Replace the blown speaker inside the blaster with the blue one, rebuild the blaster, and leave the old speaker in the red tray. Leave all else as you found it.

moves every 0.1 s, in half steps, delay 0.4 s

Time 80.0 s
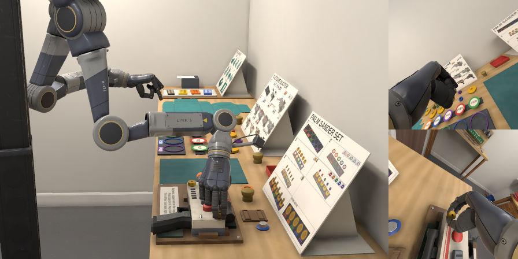C516 R519639545500600500506500400015t515532623i524561625m505563624r490540562l479539556e443591558 L469600712564577503424564496000t521456580i517452624m506456574r490460566l478461559e372587650

R498500500500416498500
R498498500500422498500t501520493r500501498l500501498
R498498500498424498500
R500498498498424498500t501519493m501491497r500501498
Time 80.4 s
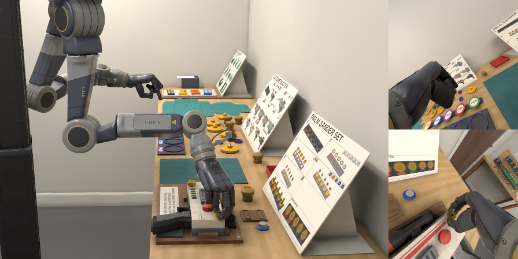C516 R519639545499600501570502429015t516532623i524561625m505563624r490541559l479539553e424593571 L469599712564576503424564496000t521456580i517452624m506456574r490460566l478461559e373587651

R500498498500424498500t500518494i498490496m501492497l500501499
R500498498500418500500t500516495i498491497m501493498r499501499
R500500500500406500500t500515495m500494498
R500500500500396500500i499492498l500501500
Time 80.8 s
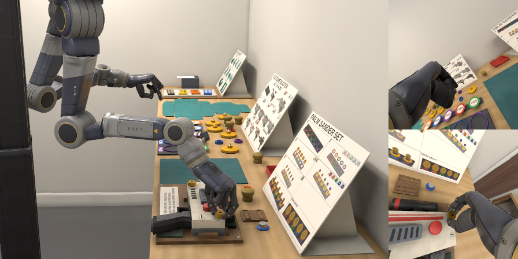C516 R519639545499600500598501478015t515532624i524561625m506563625r490542557l479540552e421593577 L469599712564576503424564496000t521456580i517452624m506456574r490460566l478461559e373587651

R500498500502386500500t500515495i499493498m500495498e556490400
R500498500502382500500t500517495
R498500500500380500500
R500498500500380500500t500513496i499495498m500497498
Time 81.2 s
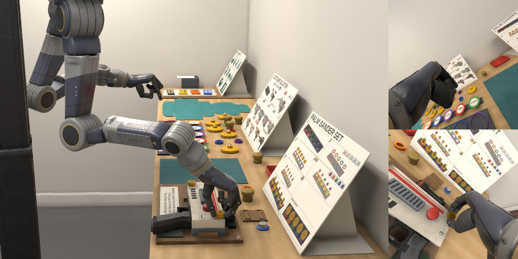C516 R519639545500600499592501538016t515530624i523560625m506562625r490543556l478541551e428593567 L469599712564576503424564496000t521456580i517452624m506456574r490460566l478461559e373587651

R500498500500380502500t500504499i500498500m500499500
R500498502500396502500t500499500i500501500m500501500
R500498502500480502500t499497500i500502500m500502500
R498498502500568502500t498497500i499503500m500503500
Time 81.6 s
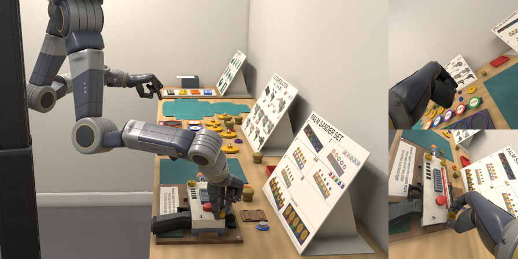C516 R519639545501600500528500596016t515530624i524560625m506562625r489543556l478542551e444586545 L469599712564576503424565496000t521456580i517452624m506456574r490460566l478461559e373587651

R494498500500610500500t499496499i499503499m500505500e410552558
R492498500500618500500t500496500i500506500m500505501r500499502l501498502
R496498500500620500500r500498506l501497503
R498500500498618502500t500499500r500499504l501498505
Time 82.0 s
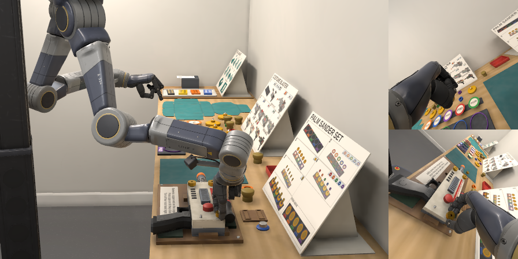C516 R520639545500600500522500598023t515526624i524564625m506565625r489543556l478542551e449584542 L469600712564577503424564496000t521456580i517452624m506456574r490460566l478461559e373587651

R498500502498614502500m500501500r500499503
R498500502498608500500t500501500r500500502l501500503
R498500500498596500500l500500502
R498500500498584500500r500500502
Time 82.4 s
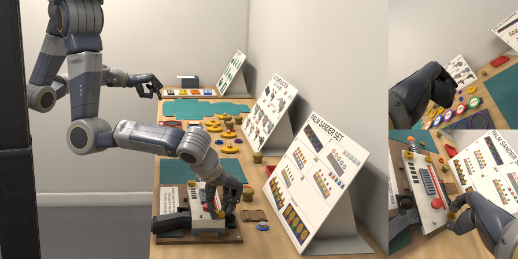C516 R519639545499600500590500544031t515523624i524569625m506569625r490541561l479539555e431593562 L469599712564576504424564496000t521456580i517452624m506456574r490460566l478461559e373587651

R498500502498578500500r500500502l500500502
R498500502498576500500r500500502
R500500502498576500500r500500502l501500502
R500500502500576500500i500499500m500499500r500499502
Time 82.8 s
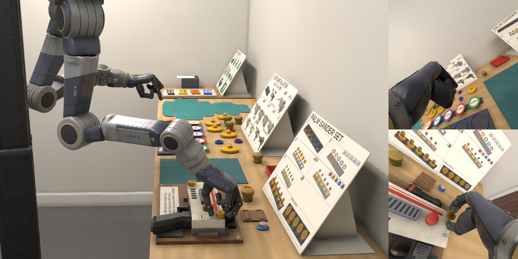C516 R519639545500600501597501475030t515524624i524569625m506570625r490541563l478539557e422593576 L469600712564577503424564496000t521456580i517452624m506456574r490460566l478461559e373587651

R500500500500580500500t500504500i500495500m500495500
R498500498500586500500
R498500498500592502500i500495500m500495500e582494422
R500500498500604502500t500503501i500497500m500496500
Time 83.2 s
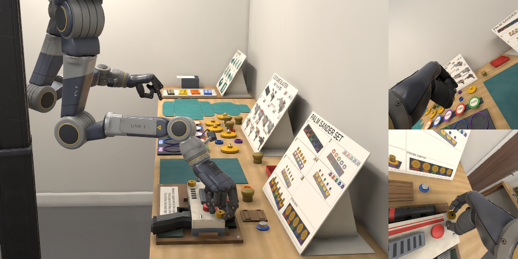C516 R519639546500600501567501426030t515524624i524569625m506569625r490540566l479539560e422593574 L469600712564576503424564496000t521456580i517452624m506456574r490460566l478461559e373587651

R498498498500598502500t500503501m500499500
R498496502500518502500t500504500
R498498502500432502500t501507498i499496499m500495498r500500499l500500499
R494498502502402500500t501515495i498492497m500490496r500500497l500500497
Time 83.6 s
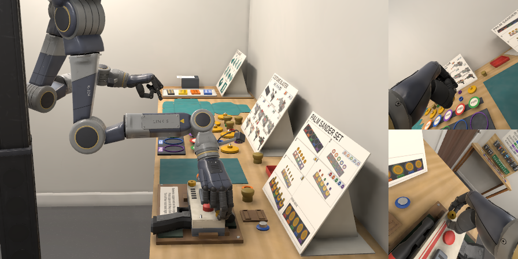C516 R519639545501600500501500400021t515528625i524563626m506564626r490540566l479539560e438592559 L469599712564576503424564496000t521456580i517452624m506456574r490460566l478461559e373587651

R492498502500402500500t501517494i498491497m500489496l501500497
R496498502500408500500t499514495r500500497
R500498502500416500500t499517494i499490497m499488495r500500497l501501497
R500498500500420498500m499487495
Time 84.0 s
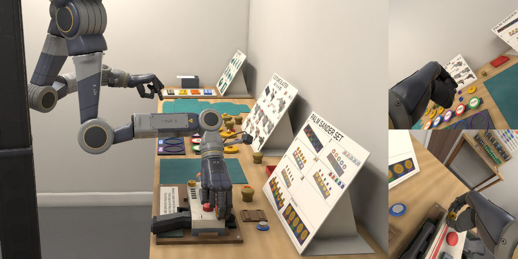C516 R519639545500600501542501409016t517532624i523561625m506563625r490540564l479539558e431593563 L469599712564576503424564496000t521456580i517452624m506456574r490460566l478461559e372587650

R500496500500422498500t499518494r500500497
R498496498500422498500t499517494i499493498m500490496r500501497l500500498
R498496498500422498500t498516495i499494498m500492497l500500498
R498498498500416498500t497513496i499495499m500493497r500501497l500501498
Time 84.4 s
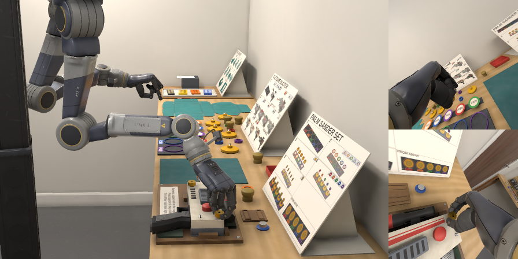C516 R519639546499600501588502452015t517531624i524559625m505562625r490540561l479540555e421593576 L469600712564577503424564496000t521456580i517452624m506456574r490460566l478461559e373587651

R500498498500404498500t497511497i499496499m500494498l500501498
R500498498500394498500t497508497i499498499m501495498r500501498e546498418
R500498498500386500500t497506498i500499499m501496498r500501499l500501499
R498498496500382500500t497506498i500501500m500498499r500502500
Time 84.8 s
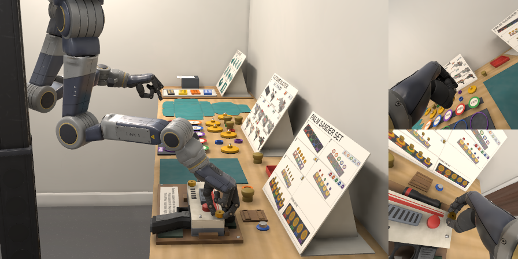C516 R519639546499600500600501503015t517531624i524559625m506562625r490541558l479540553e423593574 L469600712564576503424564496000t521456580i517452624m506456574r490460566l478461559e373587651

R500498498502380500500t497508498i500499500m500497499l500500501
R500498498500380502500t497513496i500497499m500494498
R502496500500380502500t497517495i499494498m500492497
R502496500500392500500l500501499
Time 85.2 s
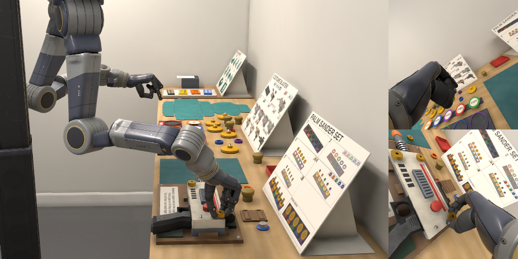C516 R519639546500600499565500576017t516529624i524559625m507562625r490542556l478541551e435591554 L469599712564576503424564496000t521456580i517452624m506456574r490460566l478461559e373587651

R502496500500436500500t497515496i499495499r499500499
R502496502500478502500
Rt496514496
Rt496512497i499496499m499494498
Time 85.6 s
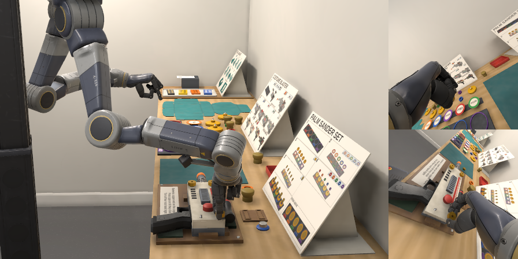C516 R519639545500600500485500599016t516530624i524559625m507562625r490543557l478541552e454580537 L469599712564576503424564496000t521456580i517452624m506456574r490460566l478461559e373587651

R502498502500512500500t497507498i500498499m499496498
R502498502498554500500t499502500i500499500m500499500e452526512
R500498502498596500500t500499500i500501500m500501500
R500498502498616500500t500498500i500502500m501502500
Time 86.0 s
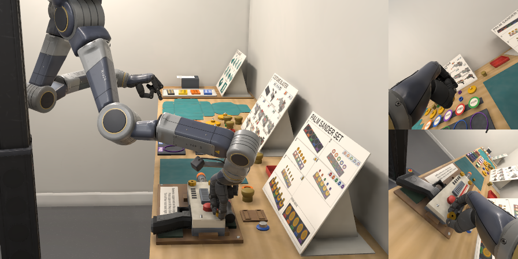C516 R519639545500600500476499597016t516530624i524559625m506562626r489543556l478542551e457578537 L469599712564576503424564496000t521456580i517452624m506456574r490460566l478461559e373587651

R498500502500622500500t500498500i499503500m500504500
R496500502500620500500t501497500i499505500m500506500r500500501
R496500502500618502500t500496499i500508500m500506500r500498504l500500503
R496498500498616502500i500506500r500499503l501498505
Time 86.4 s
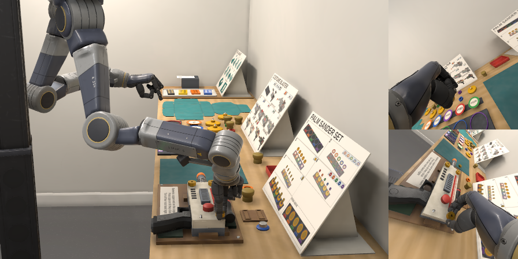C516 R519638545500600500534500594021t516527625i525562626m507563626r489543556l478542551e443587544 L469599712564577503424564496000t521456580i517452624m506456574r490460566l478461559e373587651

R496498500498610500500t499499500r500498507l501498506
R496500500498598500500t499501500l501499503
R498500500498586500500l500500502
R498500500498580500500r500500502l500500502
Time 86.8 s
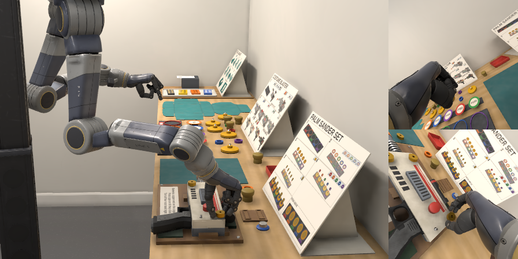C516 R519638545499600500595501533031t516523624i524568625m507570626r489541559l478541554e428593567 L469599712564577504424564496000t521456580i517452624m506456574r490460566l478461559e373587651

R498500502500578500500r500500502
R498500502500578500500m499500500
R498500500498578500500t500502500i500497500m499497500l501499501
R500500500498582500500t500505500i500495500m500494500
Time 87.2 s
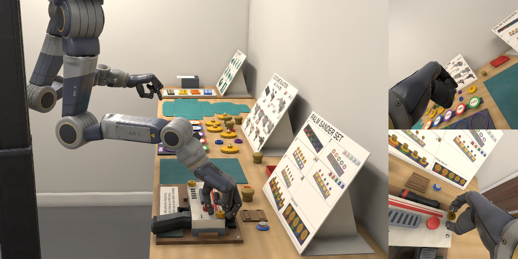C516 R519639545499600501591501459031t515523624i524569625m507570626r490540565l478540558e421593577 L469600712564576503424564496000t521456580i517452624m506456574r490460566l478461559e373587651

R500498500500588500500i500495500e562498424
R498498498500594502500t500504500i500495500m500497500
R496502494500606502500t500504500m500499499
R500498500500586502500t500501500i500498500m500498499
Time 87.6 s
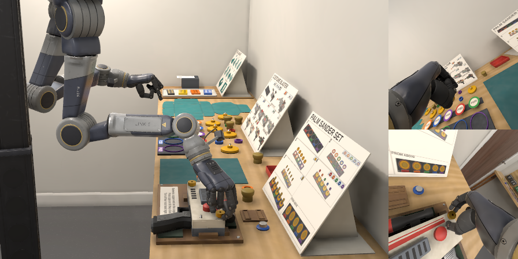C516 R519639546500600501551501414026t515526624i524566626m506568626r490540566l479539559e424593570 L469600712564576503424564496000t521456580i517452624m506456574r490460566l478461559e373587651

R498496502500500502500t500507498i499497499m500495498r500500499l500500499
R496498502500422502500t501514496i499494498m499491497r500500497l500500497
R492498502500400500500t502518494i499492497m499490496l501500497
R494496502500406500500t500516494r500500497
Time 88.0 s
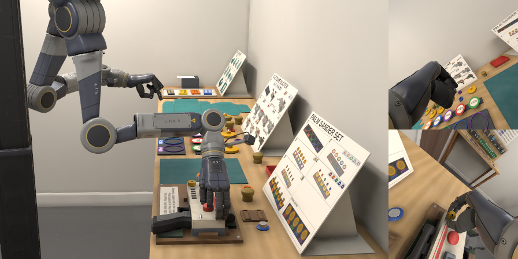C516 R519639545501600500493500400020t515529624i524563626m507566625r490540566l479539559e444590557 L469599712564577503424564496000t521456580i517452624m506456574r490460566l478461559e373587651

R498496502500412500500t499517494i499491497m500490496r500500497l501501498
R500498500500416498500t499516495l501501498
R500496500500420498500r500500497l500500498
R498496498498422498500r500501497l500500498
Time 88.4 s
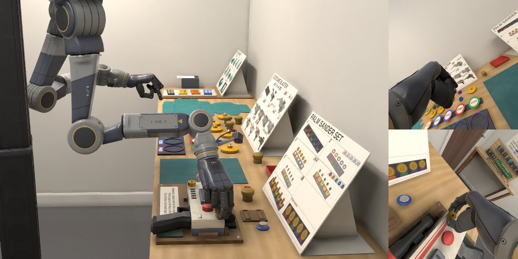C516 R519639545499600501552501415015t517532623i524561625m506563625r490540563l479539557e426593567 L468599712564576503424565496000t521456580i517452624m506456574r490460566l478461559e372587650

R498496498498422496500
R498496498500422498500t499517494i498493498m500491497r500501497l500501498
R500496498500416500500
R500498498500404500500
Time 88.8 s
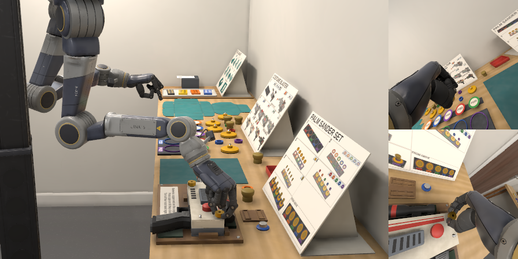C516 R519639546499600500594501467015t516531624i524560625m506563625r490540559l479540554e421593577 L469600712564577503424564496000t521456580i517452624m506456574r490460566l478461559e373587651

R500498498502394498500t498516495i499494498r500501499l500501499e546496410
R500496498502386500500t498515495m499492497
R498498496500382500500t498515496i500496499m500494498l500501499
R500498498500380500500t498513496i500496499m500495498r500501499
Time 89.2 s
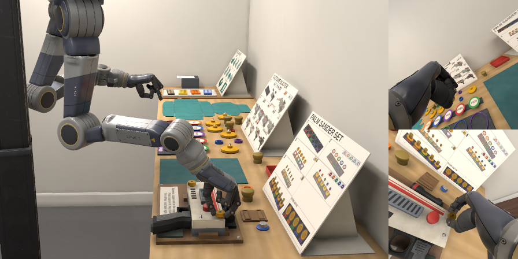C516 R519639546499600499594501533015t516530624i523559625m506562625r490541557l478541552e426593570 L469599712564576503424564496000t521456580i517452624m506456574r490460566l478461559e373587651

R502496498502380500500t498509498i500498499m500496499
R502496500502380502500t499502500i499499500m500499500r499500500
R502496500500410500500t500499500i499501500m500501500r500499501
R502498502500498500500t499498500i499502500m500502500
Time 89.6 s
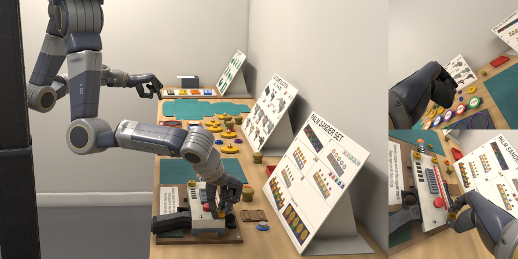C516 R519639545500600499545501589016t516530624i524560625m507562625r490542556l478542551e439588547 L469599712564576503424565496000t521456580i517452624m506456574r490460566l478461559e373587651

R498498502500580502500t498497499i500503499m500504499
R494498500500614502500t498496500i500506500m500506500r500500501l500499501e406554564
R494498500500618500500t499496500i500507500m500506500r500498503l500500503
R496498502498618500500t499498500r500499506l500499503
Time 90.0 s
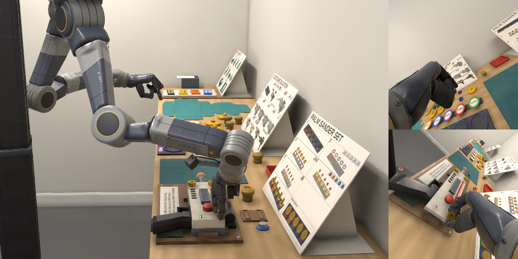C516 R520638545500600500495500600021t518527625i524562626m507563625r490541557l478542551e452581537 L469600712564577503424564496000t521456580i517452624m506456574r490460566l478461559e373587651

R498500502498618500500l501498506
R498500500498614500500r500500503
R498500500498608500500r500500502l500500503
R498500502500594500500r500500502l500500502
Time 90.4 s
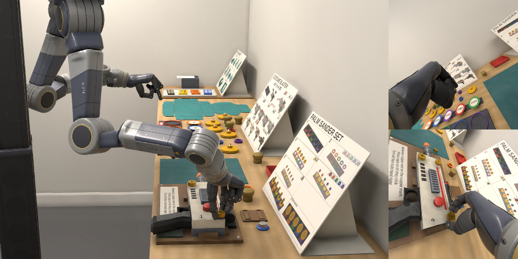C516 R519638545500600500581500559031t516523624i523569625m507570625r490540561l478541554e433591556 L468599712564576504424564496000t521456580i517452624m506456574r490460566l478461559e372587650

R498500502500584500500r500500502
R498500500498578500500r500500502
R498500502498576502500l501500501
R500500502498576502500
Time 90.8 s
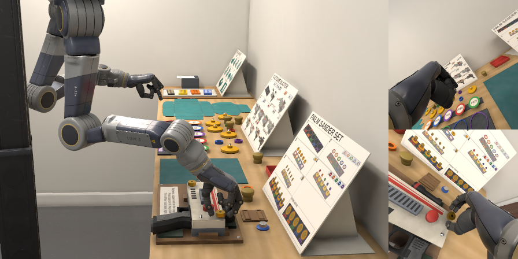C516 R519638545500600501600500493031t515524624i523570625m507570625r490540564l478540558e423593575 L469600713564577503424564496000t521456580i517452624m506456574r490460566l478461559e373587651

R500500502498576500500t500503500i500497500m500497500
R500500500500580500500t500504500i500496500m500495500
R498500500500586500500t500504500i500496500e564498418
R498500498500592500500t500504500i500496500m500495500
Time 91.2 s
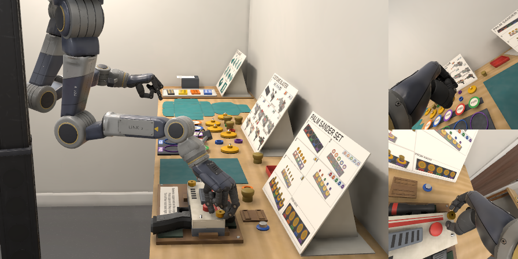C516 R519638545499600501579501439031t515524624i523570625m507570625r490540566l479539559e421593575 L469599712564576503424564496000t521456580i517452624m506456574r490460566l478461559e373587651

R496502496500604502500t499504500i500496500m500499499
R500498500500586502500m500501500
R500496502500500502500t500504499m500498499
R496498502502422502500t501511497i499496499m499493498r500501498l500500498
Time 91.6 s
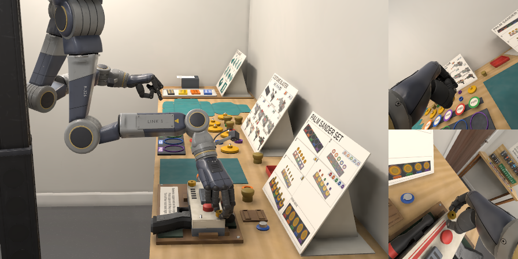C516 R519638545501600500527500404023t516528624i523566625m507565625r490540566l479540559e433592560 L469600712564576503424564496000t521456580i517452624m506456574r490460566l478461559e373587651

R492498502502402502500t502518494i499493497m499489496r500500497
R494496502500406500500l500500497
R498496502500412498500t500517494i499491497m500490496r500500497
R500496500500416498500t499516495r500500497l501500498
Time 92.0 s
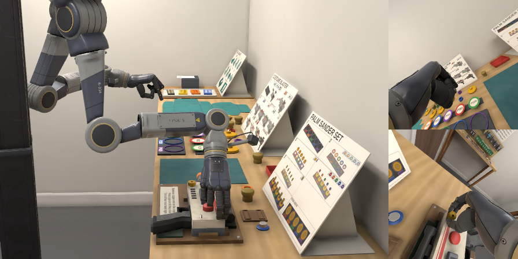C516 R519639545500600500519501402018t516530624i523563625m506564625r490540565l479540559e436592559 L469600712564577503423564496000t521456580i517452624m506456574r490460566l478461559e372587650

R500496500498420498500l501501498
R500496498498422496500i499493498m500490497r500500497l501501498
R498496498500422498500
R498496498500422498500t499517494r500501497l500500498
